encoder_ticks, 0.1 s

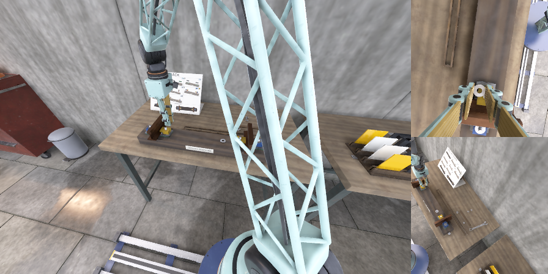R joints -13 27 102 -1 51 -45, 739 161 151, 1 -2 -100, -86 51 -1, 27. Torso joints 10. Base. Head -20 42. Camera 59 182 597, 70 -25 -66, -34 -94 0
1897,2352,3210,2033,2629,1534,27,10,0,0,2048,1824,2522

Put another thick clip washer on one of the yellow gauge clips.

1882,2356,3209,2049,2627,1539,0,10,0,0,2048,1824,2522
